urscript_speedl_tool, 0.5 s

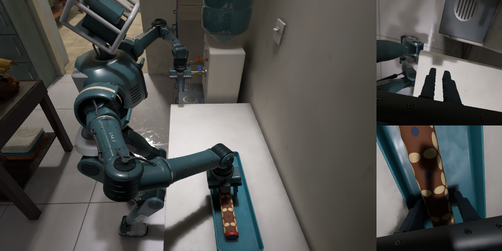R 137 721 454, 17 99 0, 99 -17 2, 58. L -39 648 1048, 1 100 0, 100 -1 3, 15. Base. Camera 752, 0 66 76, 100 0 0

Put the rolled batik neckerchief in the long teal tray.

speedl(in_tool([-0.001, -0.003, -0.072, 0.00, 0.00, 0.00]), a=5) # right
rq_move(120) # right
speedl(in_tool([0.000, 0.000, 0.000, 0.00, 0.00, 0.00]), a=5) # left
rq_move(221) # left
set_base([0.000, 0.000, 0.000])
